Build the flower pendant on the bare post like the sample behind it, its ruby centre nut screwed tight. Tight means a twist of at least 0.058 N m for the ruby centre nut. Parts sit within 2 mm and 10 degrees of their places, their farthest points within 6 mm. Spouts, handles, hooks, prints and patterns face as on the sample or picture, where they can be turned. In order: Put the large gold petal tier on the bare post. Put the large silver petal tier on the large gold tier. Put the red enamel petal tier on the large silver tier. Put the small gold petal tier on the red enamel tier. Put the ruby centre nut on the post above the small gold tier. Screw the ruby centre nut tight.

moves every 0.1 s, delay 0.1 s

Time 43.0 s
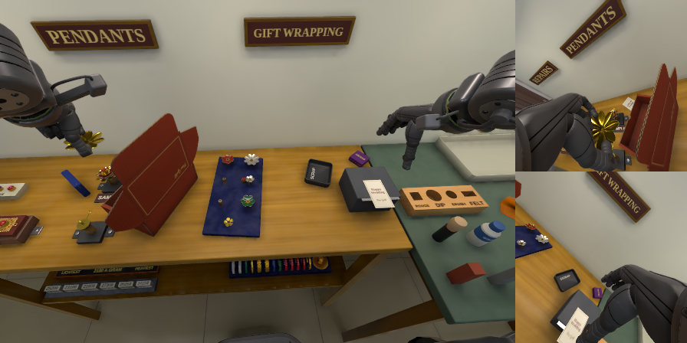C549 R569575333500600500490500600081t513490603i518589604m503590605r489590602l476588586e626542259 L421568324500600501559500419026t513486590i513432591m505463558r492466551l482467547e386508250

L453558486500507500500e464588468
L457561488500507501500e476579467
L459562489500506501500e485566466
L460563490500506501500
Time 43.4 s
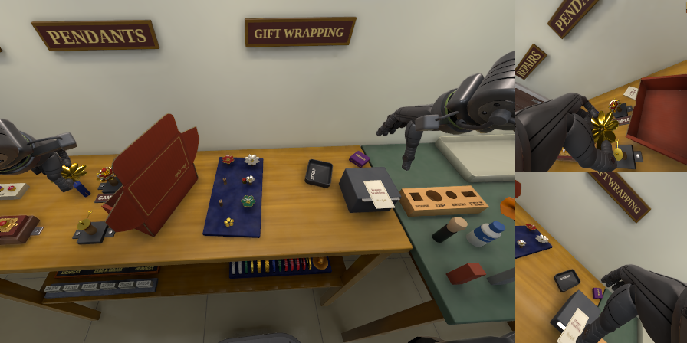C549 R569575333500600500490500600081t513490603i518589604m503590605r489590602l476588586e627542259 L406586320501600500552500415026t513486590i513432591m505463558r492466551l482467547e373537239

L462563490500506501500
L466560491500505501500
L473555493500504501500
L482545495
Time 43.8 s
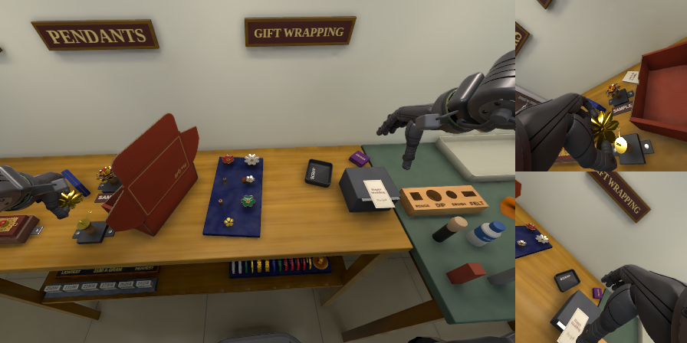C549 R569575333500600500490500600081t513490603i518589604m503590605r489590602l476588586e627542259 L395604317500600500547500412026t513486590i513432591m505463558r492466551l482467547e371551229

L489536497
L495526498
L498518498
L500510498
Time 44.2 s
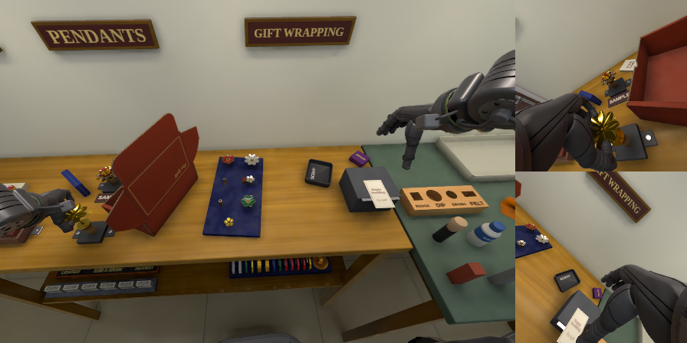C549 R569575333500600500490500600081t513490603i518589604m503590605r489590602l476588586e627542259 L390618316500600500545500411026t513486590i513432591m505463558r492466551l482467547e371553228

hold
hold
hold
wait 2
L501500499501501498500
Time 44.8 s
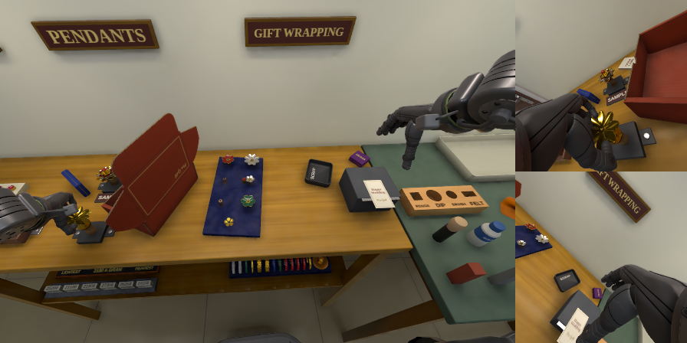C549 R569575333500600500490500600081t513490603i518589604m503590605r489590602l476588586e627542259 L390620316500600500545500411026t513486590i513432591m505463558r492466551l482467547e371553229

L502500498503501496500
L502502497505501494500
L502503497505501492500
L501505497505501493500
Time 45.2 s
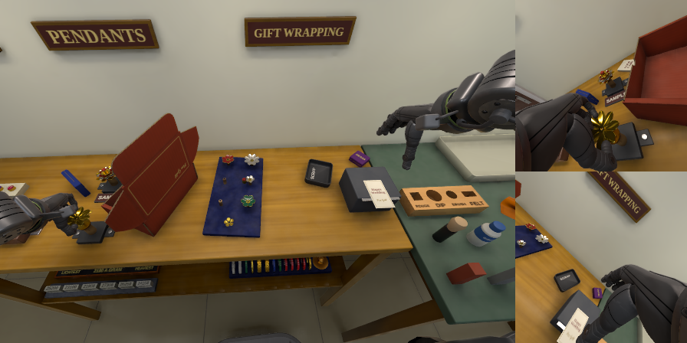C549 R569575333500600500490500600081t513490603i518589604m503590605r489590602l476588586e627542259 L390620316504600503544501410026t513486590i513432591m505463558r492466551l482467547e371554227

L501506498
L500507499
L500507499
L500507499
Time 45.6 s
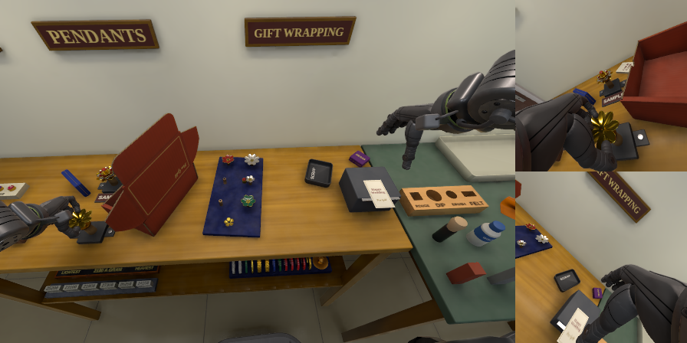C549 R569575333500600500490500600081t513490603i518589604m503590605r489590602l476588586e627542259 L391622316509599506544502410026t513486590i513432591m505463558r492466551l482467547e371556224

L500507499
L500507499
L500509499
L500507500
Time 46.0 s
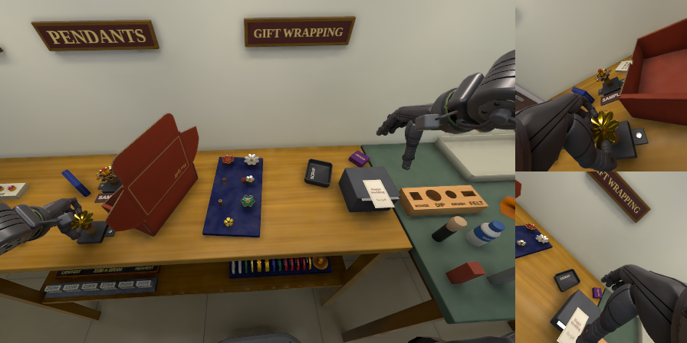C549 R569575333500600500490500600081t513490603i518589604m503590605r489590602l476588586e626542260 L391624316509599506544502410026t513486590i513432591m505463558r492466551l482467547e371555225

hold
hold
hold
hold
Lt501498500l500500499
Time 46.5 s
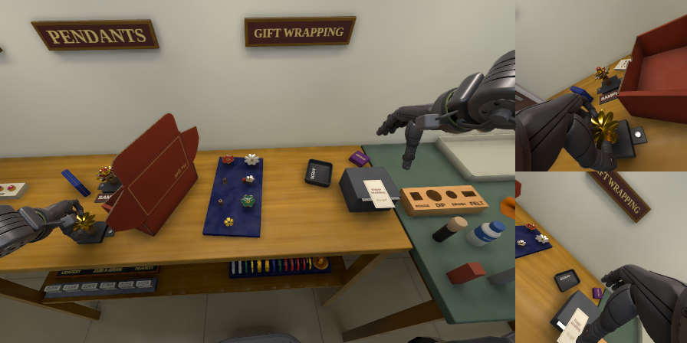C549 R569575333500600500490500600081t513490603i518589604m503590605r489590602l476588586e627542259 L391626316509599506544502410026t513486590i513432591m505463558r492466551l482467547e371555226

Lt500499500i500501500m500500501r500500501l501500500
Lt500503501i500499501m500500503r500500502l500500501
Lt500505501i500497501m500500504
Lt500506501m500500504
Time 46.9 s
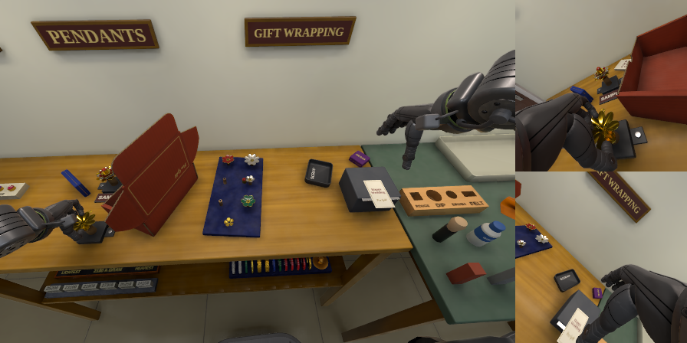C549 R569575333500600500490500600081t513490603i518589604m503590605r489590602l476588586e627542259 L391626316509599506544502410027t513487591i513432591m505464559r492466552l482467547e371555226

Lt500504501r500500502l500500501
Ll500500501
Ll500500501
Lr500500501l500500501
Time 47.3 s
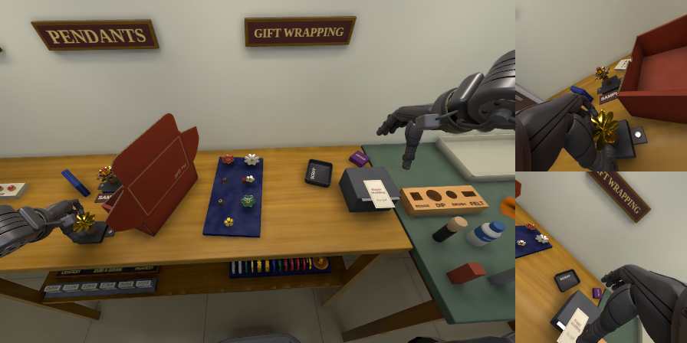C549 R569575333500600500490500600081t513490603i518589604m503590605r489590602l476588586e627542259 L391626316509599506544502410033t513492592i513430592m505464562r492466554l482467548e371555226

Ll501501501
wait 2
L499496500
L498492501
L499481501
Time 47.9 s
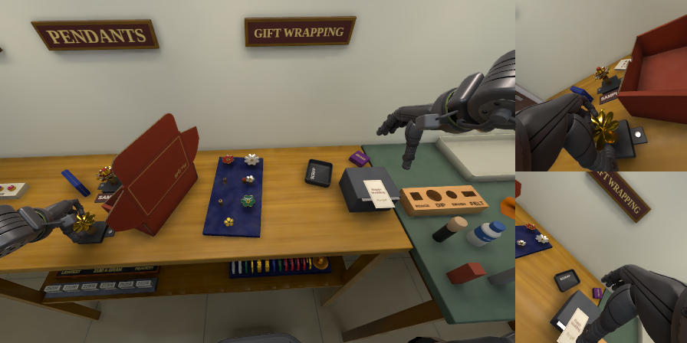C549 R569575333500600500490500600081t513490603i518589604m503590605r489590602l476588586e627542259 L391626316509599506544502410033t513492592i513430592m505464563r492466555l482468550e371555226

L501471500e499500492
L509458499500501500500e500499491
L516449499500502500500e500497494
L526442499500503500500e500496500
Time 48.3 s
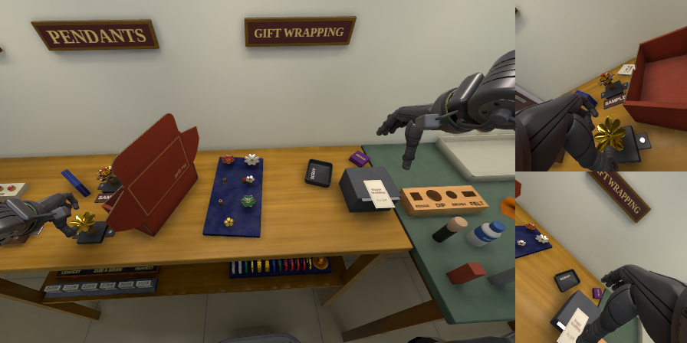C549 R569575333500600500490500600081t513490603i518589604m503590605r489590602l476588586e627542259 L391618316509599506544502410033t513492592i513429592m505464563r492466555l482468550e371555223

L533439499499504501500
L539439498499505501500
L542440498499505501500
L543440498500505501500
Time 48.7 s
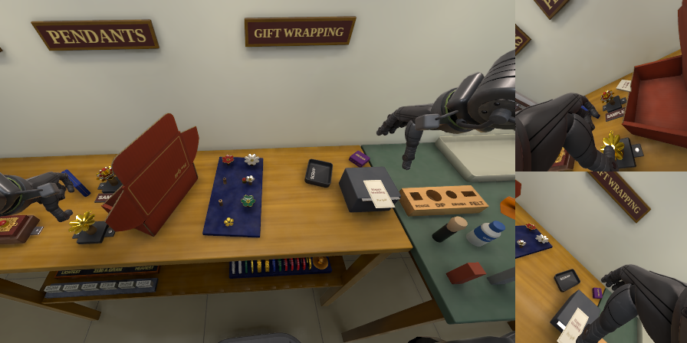C549 R569575333500600500490500600081t513490603i518589604m503590605r489590602l476588586e627542259 L400599316509599506540502408033t513492592i513429592m505464563r492466555l482468550e371553224

L544440498500506501500
L545441499499506501500
L547443501499506501500
L550447506499506501500e511453543
